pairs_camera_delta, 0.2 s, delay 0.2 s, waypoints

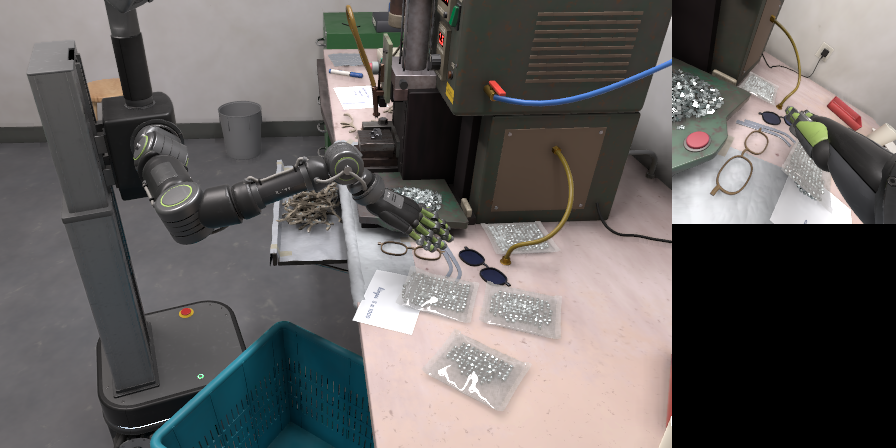R 137 24 1121, 8 73 68, 97 10 -22, 26, tips 54 94 69, 29 131 87, 5 140 91, -18 130 91, -41 112 78. Camera 1488, 0 -84 -54

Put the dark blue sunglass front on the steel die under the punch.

position x=+25 y=+12 z=+6 rotation rx=+0.0 ry=-0.2 rz=-0.1 grip=+1 thumb thumb_x=+0 thumb_y=+0 thumb_z=+0 index index_x=+0 index_y=+0 index_z=+1 middle middle_x=+0 middle_y=+0 middle_z=+0 ring ring_x=+0 ring_y=+3 ring_z=-4 little little_x=+0 little_y=-1 little_z=+0
